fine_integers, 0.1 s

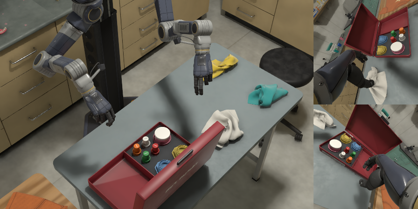R 404 -448 1022, 0 1 -100, 100 0 0, 38, tips 15 20 124, 24 74 125, 6 73 125, -10 40 66, -22 39 60. L 592 -78 1062, 13 4 -99, -59 81 -4, 70, tips 15 -4 124, 24 -89 126, 6 -90 125, -10 -40 66, -22 -39 60. Base. Camera 1310 -1147 2353, -45 50 -74, 74 67 0
40358,-44847,102181,-22204,-22205,-98,3825,1501,2008,12436,2391,7359,12492,593,7306,12506,-1001,4026,6626,-2175,3868,5972,59240,-7801,106175,-9328,28612,-29,7034,1507,-405,12416,2412,-8911,12552,646,-8967,12535,-1002,-4013,6567,-2161,-3887,5966,0,0,0

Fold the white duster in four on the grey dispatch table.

40355,-44874,102205,-22200,-22195,-95,3834,1510,2005,12437,2389,7363,12490,590,7256,12504,-1003,4032,6636,-2156,3862,5970,61471,-4974,107510,-11364,27622,-265,6988,1496,-432,12417,2414,-8935,12552,645,-9012,12537,-1007,-4008,6554,-2117,-3899,5909,-3,6,0
